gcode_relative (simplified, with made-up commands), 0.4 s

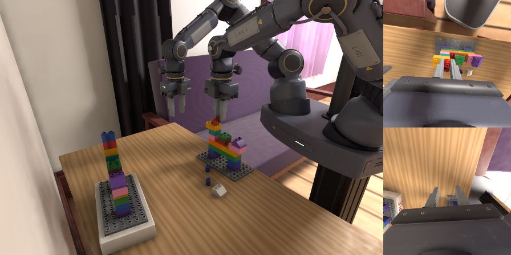R 521 -220 154, 0 0 -100, -90 -44 0, 41. L 405 -85 169, 0 0 -100, -34 94 0, 14. Base. Camera 721 558 455, -29 -86 -42, -95 32 -1

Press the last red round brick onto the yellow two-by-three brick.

T2 G91 G1 X2.0 Y0.9 Z-1.0 A0.0 B0.0 C0.0 S0.4
